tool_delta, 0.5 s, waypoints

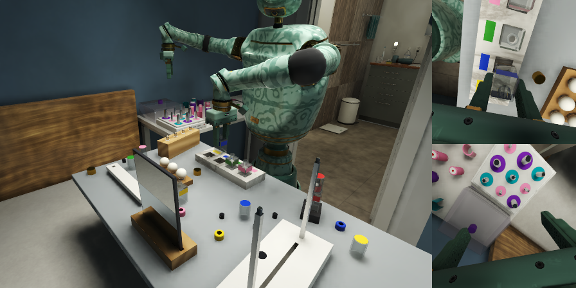R -240 220 1396, 1 100 0, 8 0 -100, 110. L 26 365 848, 0 100 -1, -74 -1 -68, 34. Base. Camera 1275, 1 41 91, 100 -2 0

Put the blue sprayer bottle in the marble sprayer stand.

R500500500 L498496520500500501490
